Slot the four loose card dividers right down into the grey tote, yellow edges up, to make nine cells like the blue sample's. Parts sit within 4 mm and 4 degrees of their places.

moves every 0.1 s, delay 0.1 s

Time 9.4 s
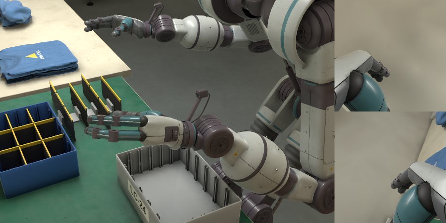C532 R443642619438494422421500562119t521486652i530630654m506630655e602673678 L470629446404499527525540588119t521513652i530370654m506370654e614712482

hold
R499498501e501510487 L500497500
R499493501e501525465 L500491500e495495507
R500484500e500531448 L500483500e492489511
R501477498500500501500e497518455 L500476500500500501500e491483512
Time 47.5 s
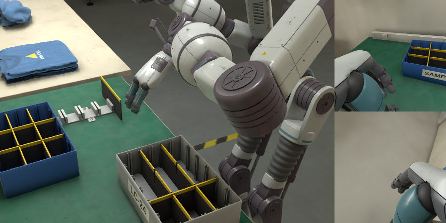C532 R442608619438495422422500562119t521486652i530630654m506630655e598666648 L478659521463591518542499591024t521464653i530420654m505420654e543604426

L475500552501518500500e470495527
L475500552501518500500e471495527
L475500552500517500500e472495528
L475499552500517500500e474493529
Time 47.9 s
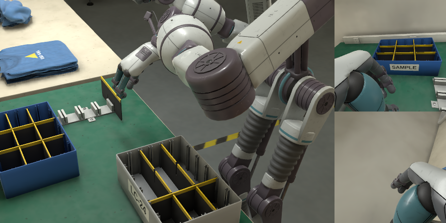C532 R442608619438495422422500562119t521486652i530630654m506630655e598666648 L468659543469592525563499578024t521464653i530420654m505420654e530602438

L475499553500517500500e476492529
L475500552501518501500e477493529
L475502552501518501500e478494529
L476507549501517500500e481497529
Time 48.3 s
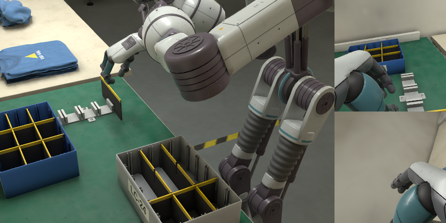C532 R442608619438495422422500562119t521486652i530630654m506630655e598666648 L458659565476592531580500560024t521464653i530420654m505420654e519599451

L481520539501513500500e488505525
L487534525501508500500e497514519
L495543512501504501500e504522511
L498540502e507521506
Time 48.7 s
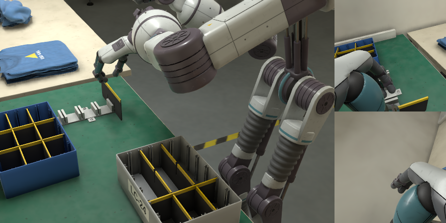C532 R442608619438495422422500562119t521486652i530630654m506630655e598666648 L451669580482592534588500547024t521464653i530420654m505420654e513600462

L501536499e508520503
L500526498e506514502
L500514499e504508501
hold
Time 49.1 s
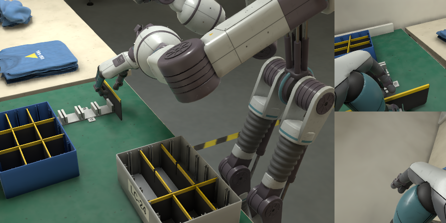C532 R443608619438495422422500562119t521486652i530630654m506630655e598666649 L451681580481592535589501546024t521464653i530420654m505420654e515607464

hold
hold
L500501500t500494500i500507498m500506497
Lt501491498
Lt501490498i500507498m500506497
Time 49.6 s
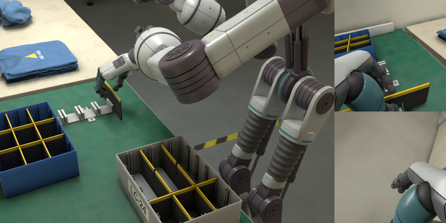C532 R443608619438495422422500562119t521486652i530630654m506630655e598665649 L451682580481592535589501546017t521461653i530424653m505423652e516608464

Lt502490498i500507498m501506497
Lt501493499i500507498m501506497
Lt501493499i500506498m501506497
Lt501492498i500506497m500506497
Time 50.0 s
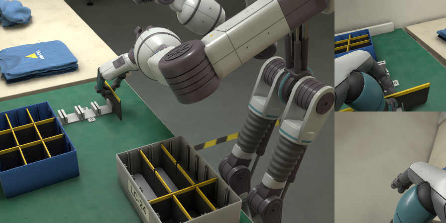C532 R443608619438495422422500562119t521486652i530630654m506630655e598665649 L451682580481592535589501546000t523451651i530431651m506430649e516608464

Li500506498m500506497
Lt501492497
hold
Li499506497
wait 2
Le508514499
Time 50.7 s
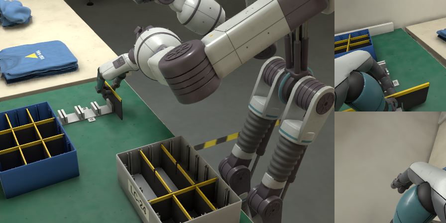C532 R442608619438495422422500562119t521486652i530630654m506630655e598665649 L451682580481592535589501546000t523451651i530432651m506432648e516608464

Le516528499
L501500500e521536499
L500499500500500500500e522536501
L500500500e524536503
